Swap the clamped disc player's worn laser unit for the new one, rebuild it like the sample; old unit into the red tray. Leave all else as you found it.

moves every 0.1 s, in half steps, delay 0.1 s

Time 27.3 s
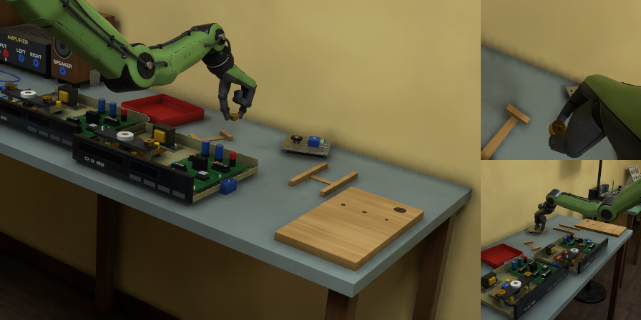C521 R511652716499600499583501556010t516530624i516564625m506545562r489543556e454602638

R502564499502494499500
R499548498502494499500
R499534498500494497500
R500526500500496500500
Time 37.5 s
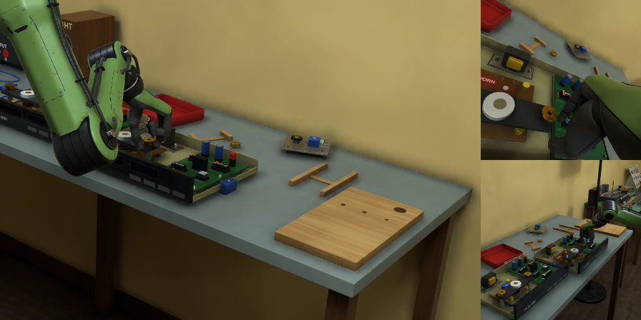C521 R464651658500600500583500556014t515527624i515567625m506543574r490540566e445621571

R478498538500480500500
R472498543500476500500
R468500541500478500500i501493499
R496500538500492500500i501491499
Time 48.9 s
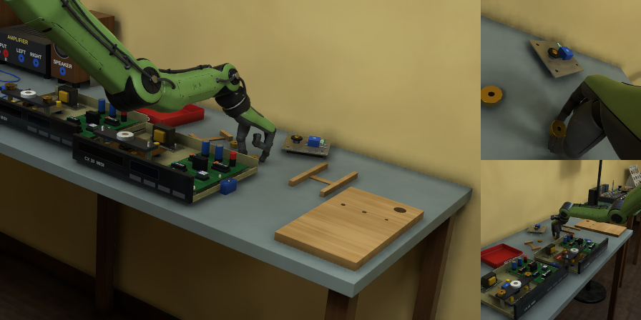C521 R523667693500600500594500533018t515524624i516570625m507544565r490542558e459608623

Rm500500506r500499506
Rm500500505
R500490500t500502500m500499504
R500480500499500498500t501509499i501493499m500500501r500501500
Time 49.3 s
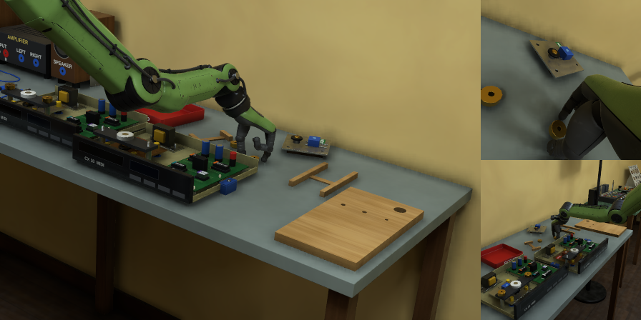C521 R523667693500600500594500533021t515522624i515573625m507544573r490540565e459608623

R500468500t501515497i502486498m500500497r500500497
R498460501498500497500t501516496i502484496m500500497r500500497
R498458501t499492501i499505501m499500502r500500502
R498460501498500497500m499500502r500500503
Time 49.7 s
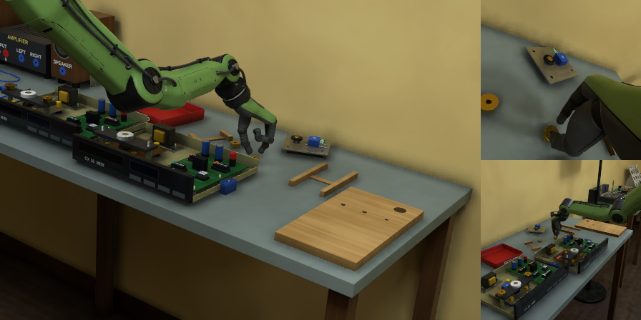C521 R523660693502600499594499533000t516537621i517559622m507544571r490540563e460608621

R500450500498500497500m500500502
R500442500498500497500m500500501
R498446501498500497500
R498460501
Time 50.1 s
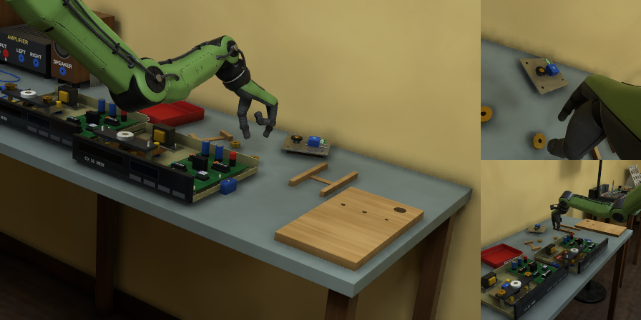C521 R523649693504600497594497533019t515523624i515571625m506543574r490540566e462607621

R498478501
hold
hold
R500500500500500500500
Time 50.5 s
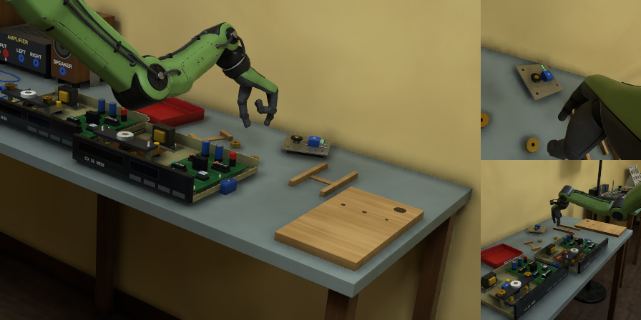C521 R523645693505600496594496533020t515522624i515571625m506544574r490540566e462606621

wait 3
R502500499
hold
R500498500
hold
hold
R500500500t500499501i500502501m500500501
Rt500492502i500510502m500499510
Rt501482502i503518502m499512533
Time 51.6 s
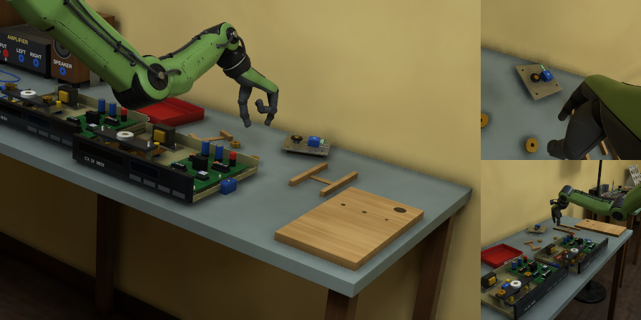C521 R523644693505600496594496533021t514522625i515573626m506543575r490540566e462606621

Rt501472499i506526499m498542547
Rt501477498i507523497m499554538
Rt500483497i506515497m501543516
Rm502523501
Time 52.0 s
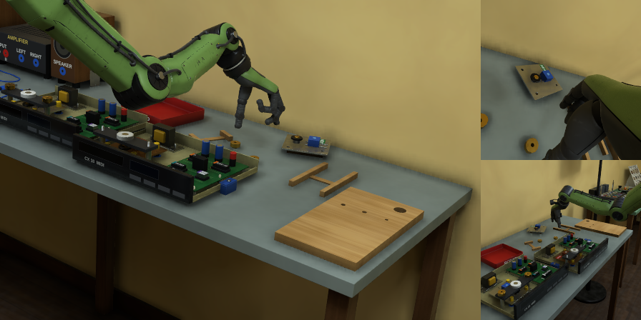C521 R523644693505600496594496533078t515496625i521599626m504579624r490540566e462606621

Rm502513499
Ri500501500
hold
Rm500501500
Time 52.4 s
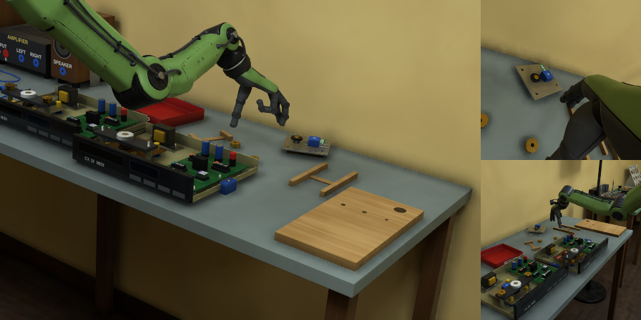C521 R523644693505600496594496533096t515488623i524606624m507606625r490540566e462606621

hold
R489500498499496498500t500513501i500492501m500492500
R471500494498492497500t500517501i500488501m500488500
R449500488498488497500t500515501i500487500m500488500
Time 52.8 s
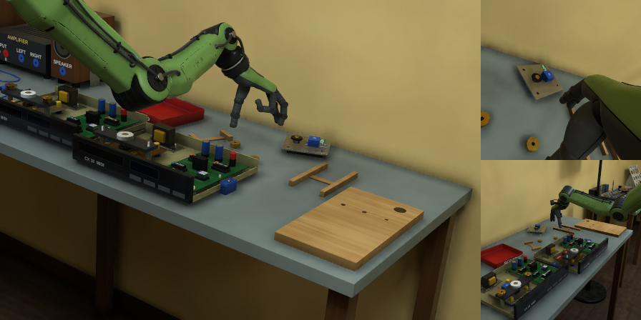C521 R520644692506600496593496536084t515499624i523598626m507599625r490540566e462608619

R429500485498484497500t500511500i500489500m500488500
R418500483498482497500i500490500m500489500
R414502481499480498500t500509500i500497500m500497500r500500499
R414502481499480498500t500502500i500498500m500498500r500500501
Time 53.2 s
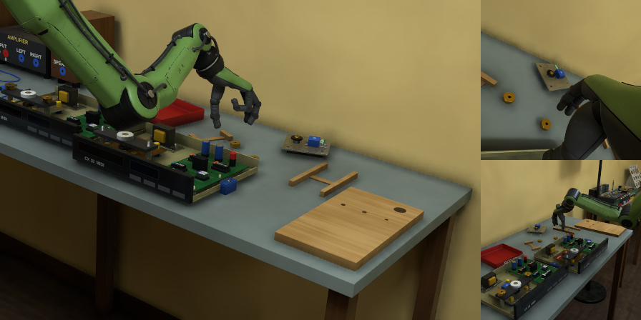C521 R506644689510599496588493547062t515509624i523586625m507586625r490540566e458613611

R414502481498480501500t500505500i500497500m500497500r500500499
R414500481498480501500t501514499i500491500m500491499r500500498
R414500481500480503500t500502500i500498500m500498500r500500499
R414502481501480504500t499494500r500500501
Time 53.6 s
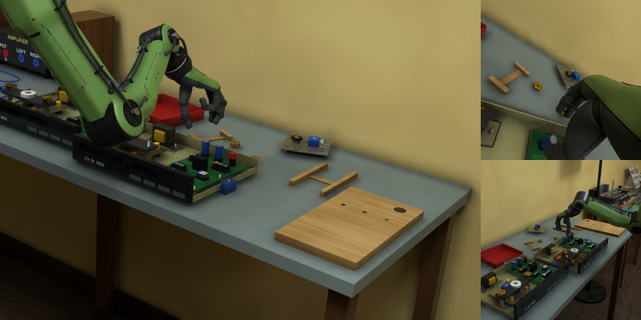C521 R488644684511599497580493560046t516520624i523580625m507581625r490540565e452619601

R414502484501480504500
R415502482499480506500i500502500
R414502481499480506500t500498500
R414502481500480507500
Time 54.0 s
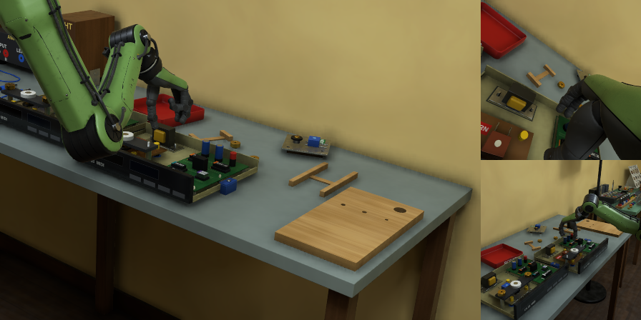C521 R467644679508600499569496573057t515511624i524583625m507583625r490540566e442626593

R414502481499480508500
R424508484499482508500
R442516488500486507500
R462528493502492506500
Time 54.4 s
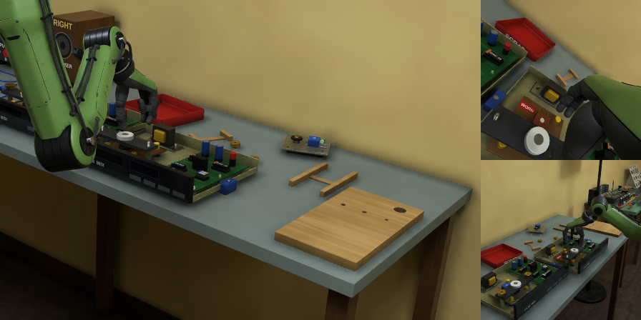C521 R451646675502600499559499581058t515510624i524583625m507583625r490540566e431630589

R483536497501496504500
R496536501500500503500
R501530502
R500518500501500502500
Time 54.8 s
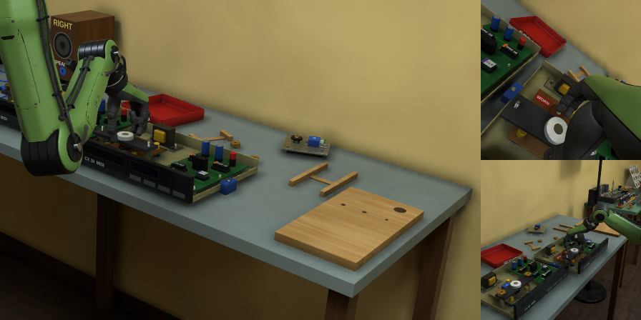C521 R449653675500600500558500582058t515510624i524583625m507583625r490540566e428630586

hold
R500502500500500500500
hold
hold
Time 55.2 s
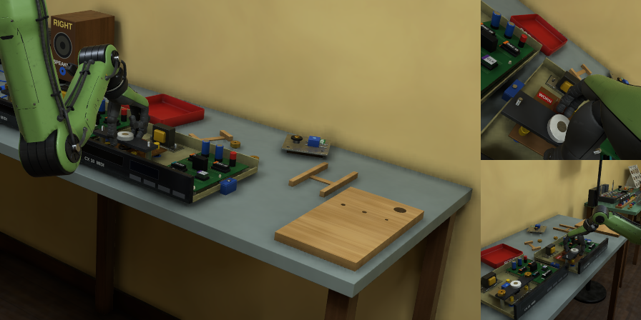C521 R449654675500600500558500582058t515510624i524583625m507583625r490540566e427630585

Rt500509500i500492500m500491500
Rt500512500i500488500m500488500
Rt500512500i500488500m500488500
Rt501505499i500498499m500498499
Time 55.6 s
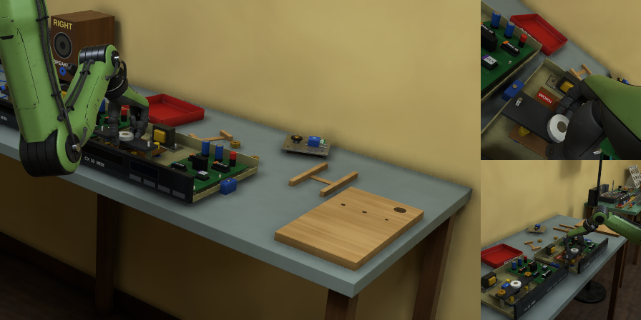C521 R449654675500600500558500582040t515519624i524574626m507574626r490540566e427630585

Rt501513497i499496499m499495498r500500497
Rt502523494i499492498m499491496
R500496500t502523494i499489498m499489496r500500497
R500488500t502524494i499487497m500487496r500500497
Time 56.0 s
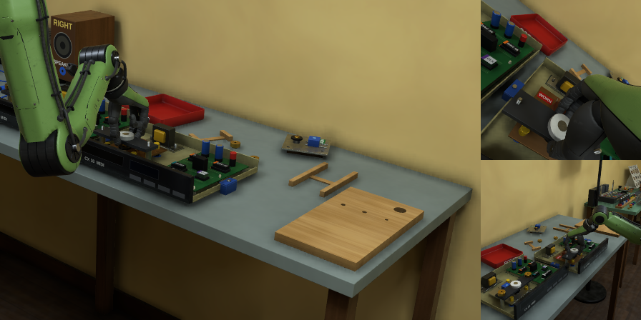C521 R449654675500600500558500582037t515522624i523574625m506574625r490540563e427630585

R500482500
R500478500499500498500r500500497
R500476500i499488498r500501497
R498476501
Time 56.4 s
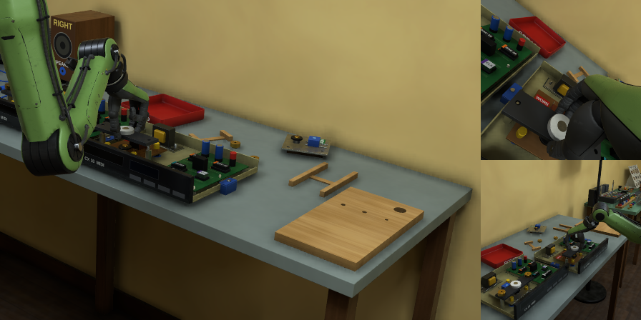C521 R449650675500600499558500582036t515521624i523573625m507573625r490540560e428630586

R508476504500504500500r500501497
R523476511499510498500
R544482520499516498500
R567490530500524500500r500501499
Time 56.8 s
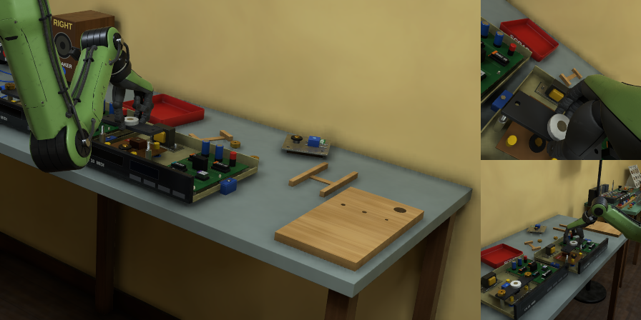C521 R454645677501600499563500578036t515521624i524573625m507573625r490542556e433629592

R583496536502530499500
R589498537502530499500
R589498537500530500500
R589498537500528500500
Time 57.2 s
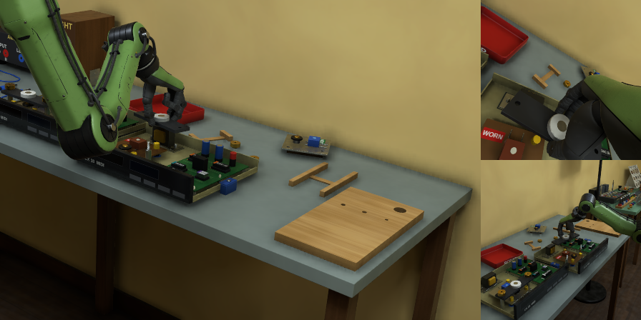C521 R473645685500600499579500561036t515521624i524573625m507573625r490543556e444624602

R590498538502524499500
R589498537502522499500
R590496536502518499500
R590498536502516499500
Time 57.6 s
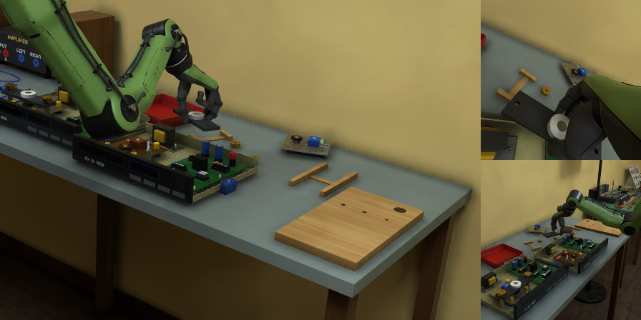C521 R490645693500600499587501548036t515521624i524573625m507573625r490543556e450619611

R590500536500512500500
R589506537500508500500
R578518532502504499500
R558536522502498499500
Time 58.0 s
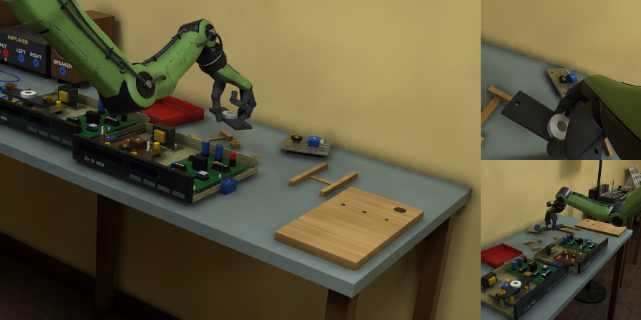C521 R511647702499600499591501541036t515521624i524573625m507573625r490543556e457609626

R535546511
R514546505502494499500
R503532500
R499514498
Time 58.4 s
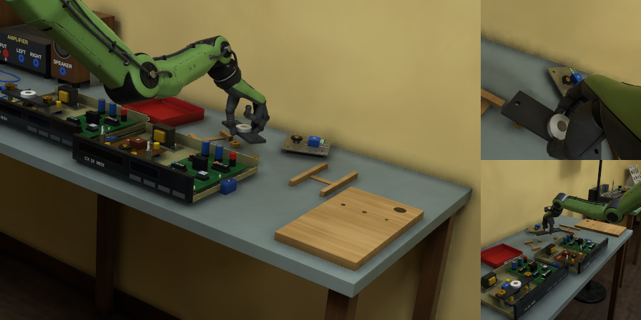C521 R515655704499600499590501543036t515521624i524573625m507573625r490543556e457607629

hold
hold
hold
R504518502500496500500
R508534504500494500500
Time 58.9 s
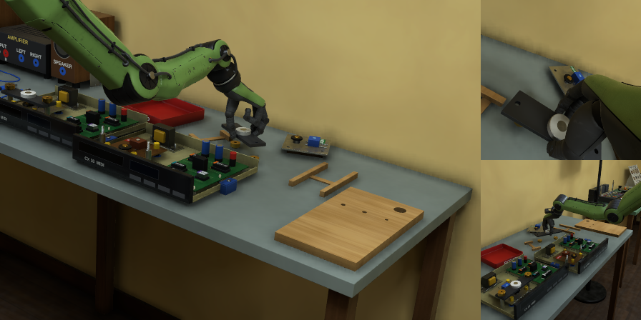C521 R516657704500600500590500544036t515521624i524573625m507573625r490543556e457607629

R505534504
R504524502500496500500
R502518499
R500512500
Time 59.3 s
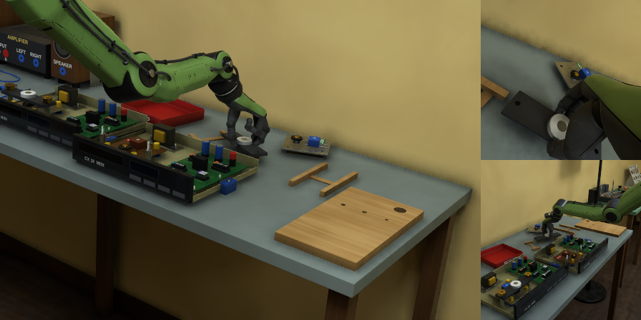C521 R517664705500600499588500547036t515521624i524573625m507573625r490543556e456606630

R500506500
R500502500
hold
hold
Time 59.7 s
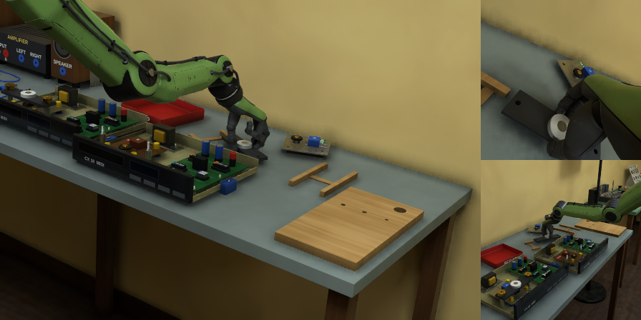C521 R517665705500600500588500547036t515521624i524573625m507573625r490543556e456606631

Rt501519496i499491498m500491498
Rt500506499i500497500m500497500
Rt500499500i500501500m500501500
Rt500498500i500502500m500502500
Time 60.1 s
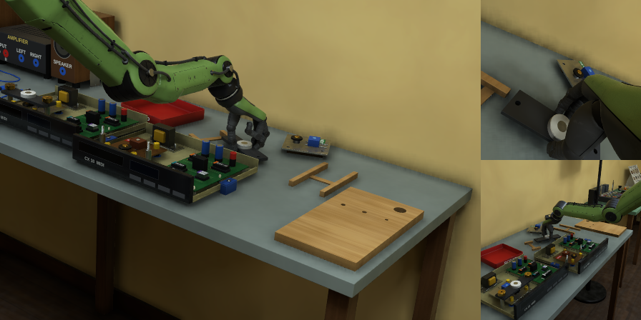C521 R517665705500600500588500547038t515520624i524573625m507574625r490543556e456606631

Rt500497500i500503500m500503500
Rt500496500i500504500m500504500
Rt500493500i500506500m500506500r500499504
Rt501495500r500499505
Rr500499505
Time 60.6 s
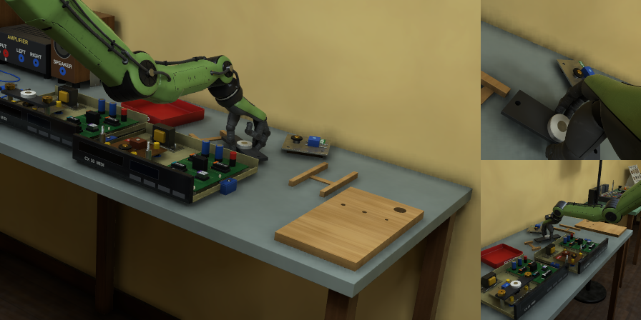C521 R517665704500600500588500547048t514515624i524578625m507579625r490542557e456606631

Rr500499506
R500498500r500499505
R500490500
R498480501499500498500
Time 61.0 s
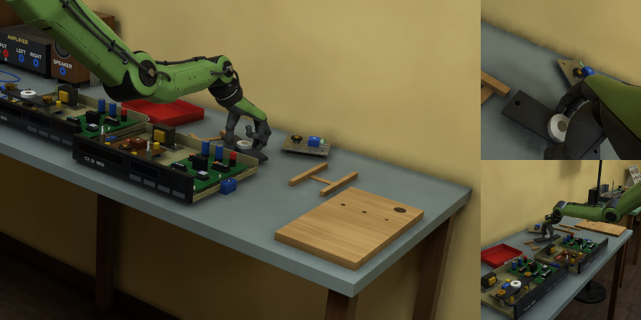C521 R517665704500600500588500547054t515512624i524581625m507581625r490541564e456606631

R498468501r500500501
R499460498499500496500
R500460500
R498464501499500498500
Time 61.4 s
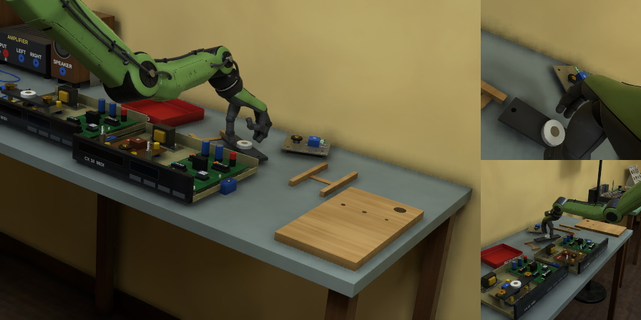C521 R517658704502600499588499547054t515512624i524581625m507581625r490540566e457607629

R500458503498500497500
R498450501
R498454501499500498500
R500466500499500498500
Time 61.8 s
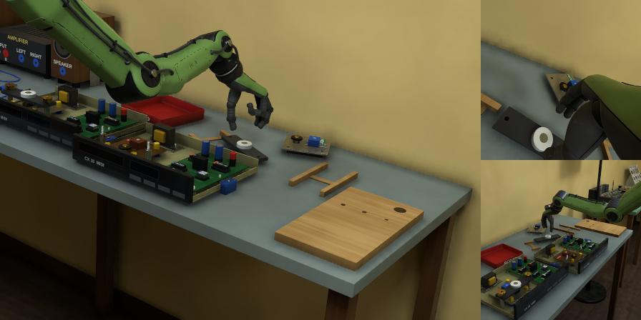C521 R517648705504600498588498547054t515512624i524581625m507582625r490540566e458606628

R500482500
hold
hold
hold
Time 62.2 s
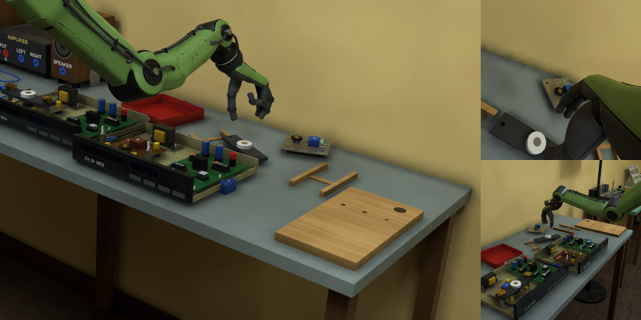C521 R517644704504600498588497547054t515512624i524581625m507582625r490540566e459605628

Rt500497501i499504501m499495498
Rt500490501i497512501m498482489
Rt500482500i494519500m498469472
Rt500480498i494519497m500469461
Rm499483465
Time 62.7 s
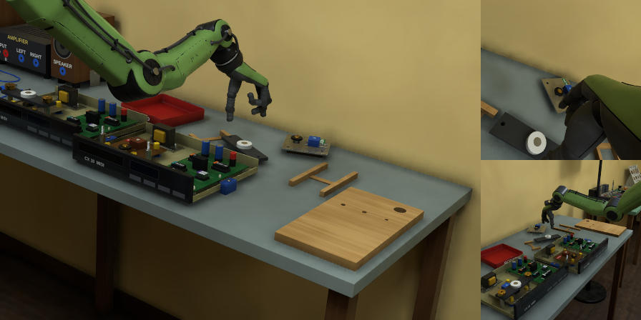C521 R517644704504600498588497547063t515498625i520597627m506555605r490540566e459605629

Rt500493498m500493481
Ri498504498m501499494
Rm501499495
Rm501500496
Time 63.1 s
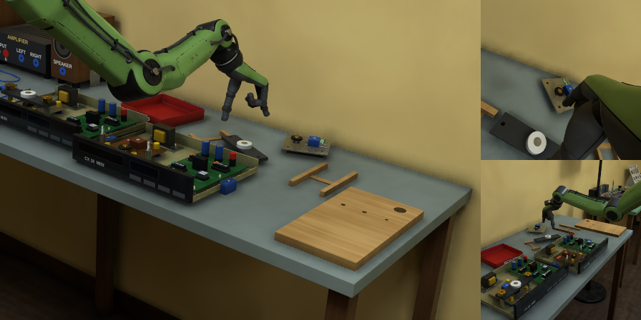C521 R517644704504600498588497547069t515488623i516601625m506544578r490540566e459605629

hold
hold
hold
R486500495t500510502i499497500
R471500491500498500500t500516501i499489500
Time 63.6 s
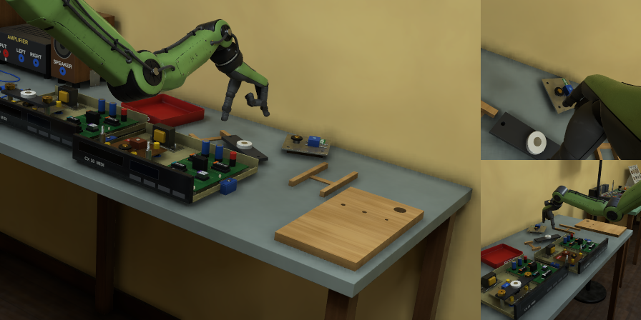C521 R517644704504600498588497547069t515488623i516601625m506544575r490540566e459605629

R457500485500496500500t500517497
R447498482500496500500t500512491
R443500480500494500500t500512484i500492488
R440500479498494501500t501510486i501489482
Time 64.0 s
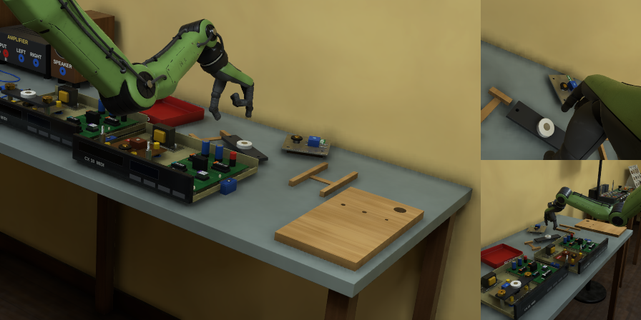C521 R505644700505600498586497550039t516511615i515586623m506544575r490540566e455612621

R439502480498492501500t501512491i501490484
R440502482500490500500t501511497i501491493
R441500481500490500500t501512499i501490499
R441500481500488500500i502488500
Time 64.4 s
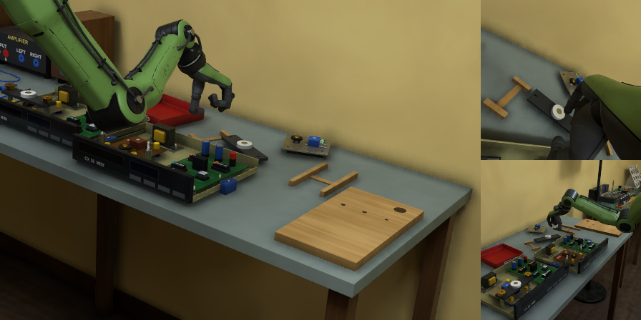C521 R492644695505600498583497556018t517525607i517572608m506544575r490540566e451618613

R440502482500488500500i501494500
R439502480498486501500t500501500
R439500480498486501500t500496499i501495498m500500499r500500499
R440500482500484500500t500497500i500498500r500499500
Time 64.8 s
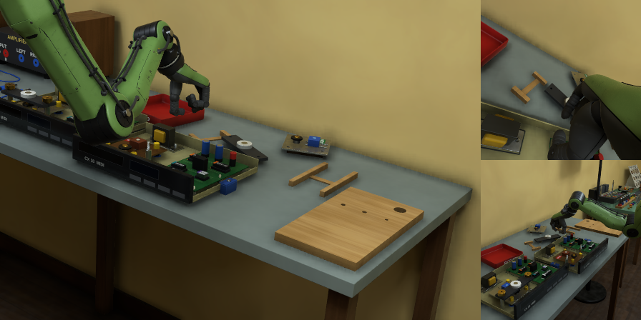C521 R479644691505600499577497564011t517529606i518565608m506544574r490540566e446622607

R440502482500484500500t500499499i500498499r500499500
R440502479500484500500t501508498i501494498m500500498r500500498
R440500479500482500500t500502500i500499500m500500501r500501500
R439500480500482500500t501505499i501495499m500500499r500501499
